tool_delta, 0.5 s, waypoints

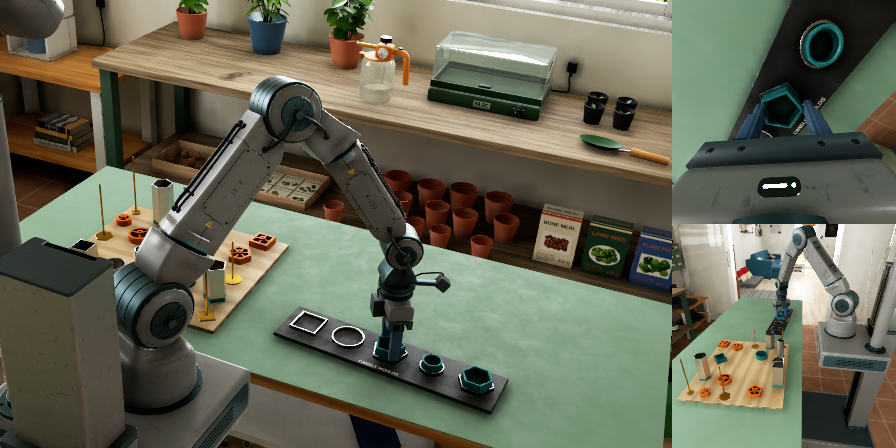R 168 1011 1330, 0 100 -1, 15 -1 -99, 56. Base. Camera 1047, 3 49 87, 100 -6 0

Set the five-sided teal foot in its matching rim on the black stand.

R500500503499500500510 B500500500
